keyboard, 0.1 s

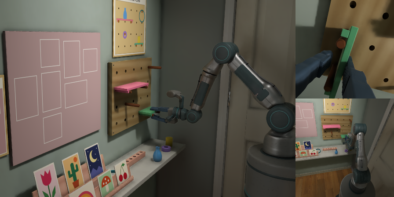R 39 435 1860, -89 1 45, -1 -100 0, 27. Base. Camera 665, 0 19 98, 100 -2 0

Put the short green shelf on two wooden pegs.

> d3 r2 s1
